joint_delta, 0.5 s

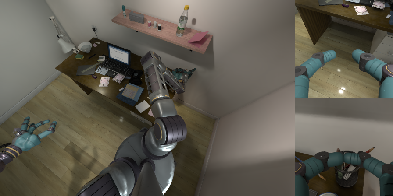R joints 26 79 -58 109 9 -80 135, 423 -921 137, 56 -79 -25, -82 -58 -1, 0, tips 0 -14 208, 37 149 219, 0 10 210, -37 137 226. L joints 84 72 71 94 -31 40 13, 723 401 230, 53 -68 -51, -77 -64 5, 40, tips 0 35 232, 37 -164 207, 0 -32 234, -37 -164 207. Torso joints 185. Camera 23 -42 1118, 34 -31 -89, -66 -75 0

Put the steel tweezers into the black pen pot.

R513514515479511502490500t500503499i500500500m500496498 L500500500500500500500501t500500500i500501500m500500500r500501500
